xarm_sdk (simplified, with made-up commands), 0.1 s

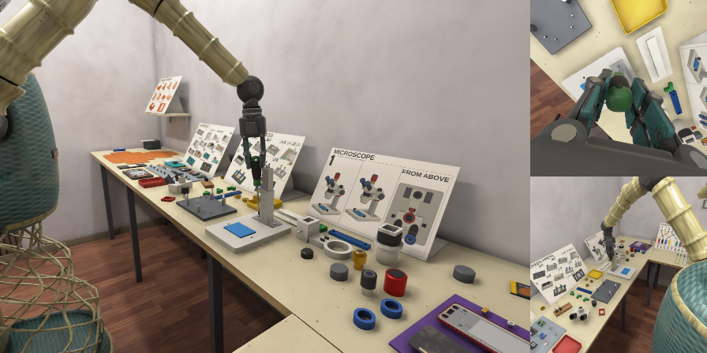R 802 -277 208, 5 -11 -99, 87 -49 9, 31. Base. Camera 461 -1110 393, 40 88 -25, 91 -41 2
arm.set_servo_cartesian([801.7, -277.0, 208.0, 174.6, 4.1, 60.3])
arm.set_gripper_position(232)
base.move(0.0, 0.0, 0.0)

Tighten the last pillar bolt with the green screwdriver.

arm.set_servo_cartesian([800.9, -275.4, 208.7, 174.5, 3.5, 51.1])
arm.set_gripper_position(138)
base.move(-0.1, 0.0, 0.0)
